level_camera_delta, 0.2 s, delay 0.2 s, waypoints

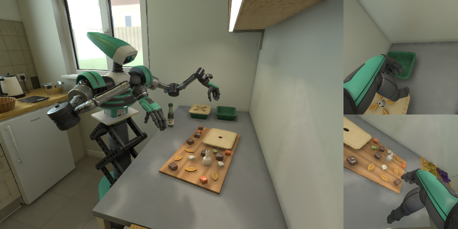R -83 351 775, 0 100 -1, 83 0 -57, 96, tips 15 -12 123, 21 106 124, 4 106 125, -13 107 122, -28 104 102. L 308 359 1231, 8 99 -14, -91 1 -43, 43, tips 15 -18 124, 21 -76 126, 4 -76 125, -12 -77 122, -27 -79 109. Base. Camera 540, 0 36 93, 100 0 0

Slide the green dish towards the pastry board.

R501500500500499499500t500500500i500500500m500500500r500500500l500500500 L534522506496466497501t500501500i500500500m500500500r500500500l500500500 B500500500
